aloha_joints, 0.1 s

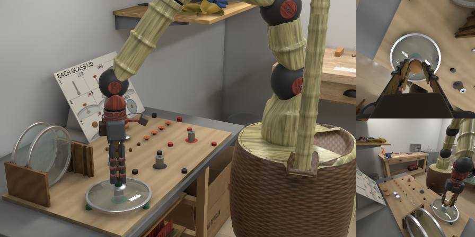R joints -29 14 34 96 0 35 3, 493 255 106, 0 0 -100, 44 -90 0, 40. Torso joints 255. Base. Camera -52 1391 772, 28 -89 -37, -95 -30 1
[-0.502, 0.251, 0.602, 1.672, -0.001, 0.615, 0.047, 0.30, 0.255, 0.000, 0.000, 0.000]

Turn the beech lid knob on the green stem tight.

[-0.501, 0.253, 0.602, 1.669, 0.002, 0.618, 0.536, 0.26, 0.255, 0.000, 0.000, 0.000]
